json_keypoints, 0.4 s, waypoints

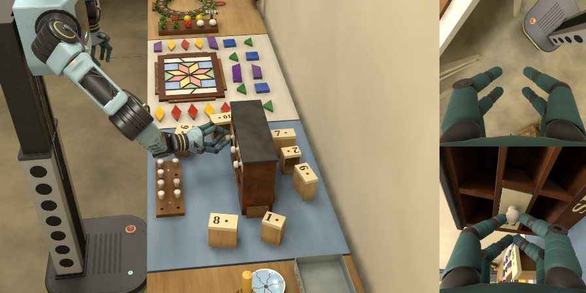R 529 -133 133, 96 26 -10, -4 -25 -97, 16, tips 18 -15 130, 19 17 131, -19 7 128, -19 -6 128. L 91 423 135, 7 -7 -99, -72 -70 0, 30, tips 19 23 131, 19 -23 131, -19 -23 131, -19 23 131. Base. Camera 345 -1480 1215, 10 76 -64, 99 -13 0
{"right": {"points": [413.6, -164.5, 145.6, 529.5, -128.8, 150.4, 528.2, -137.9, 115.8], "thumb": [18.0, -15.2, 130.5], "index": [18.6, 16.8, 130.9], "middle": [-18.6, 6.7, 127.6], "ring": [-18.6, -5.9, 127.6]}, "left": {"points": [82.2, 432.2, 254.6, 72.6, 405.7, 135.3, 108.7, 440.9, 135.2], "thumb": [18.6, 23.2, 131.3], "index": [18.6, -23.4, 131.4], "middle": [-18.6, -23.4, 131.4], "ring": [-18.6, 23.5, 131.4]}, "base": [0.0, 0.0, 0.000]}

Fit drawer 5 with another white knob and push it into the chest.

{"right": {"points": [416.8, -164.6, 146.4, 533.0, -126.8, 159.0, 530.9, -140.2, 108.0], "thumb": [18.0, -23.7, 130.9], "index": [18.6, 25.5, 131.0], "middle": [-18.6, 20.1, 130.2], "ring": [-18.6, -20.3, 130.2]}, "left": {"points": [82.1, 431.9, 254.8, 72.3, 405.4, 135.5, 108.6, 440.7, 135.4], "thumb": [18.6, 23.1, 131.3], "index": [18.6, -23.7, 131.4], "middle": [-18.6, -23.7, 131.4], "ring": [-18.6, 23.8, 131.4]}}
